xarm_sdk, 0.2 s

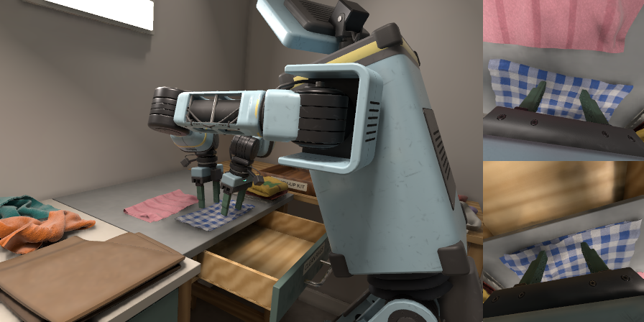R 393 24 850, 16 0 -99, -1 100 0, 65. L 485 27 851, -13 0 -99, 2 -100 0, 65. Base. Camera -157 792 1192, 55 -81 -19, -82 -57 7
right.set_servo_cartesian([393.0, 24.3, 850.0, 179.9, 9.5, -179.5])
right.set_gripper_position(503)
left.set_servo_cartesian([484.7, 27.4, 850.6, 179.9, 7.3, 0.9])
left.set_gripper_position(505)
base.move(0.0, 0.0, 0.0)

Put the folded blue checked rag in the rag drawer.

right.set_servo_cartesian([391.6, 24.2, 842.0, 179.7, 9.6, -179.5])
left.set_servo_cartesian([485.3, 28.1, 841.6, 179.9, 7.3, 1.4])
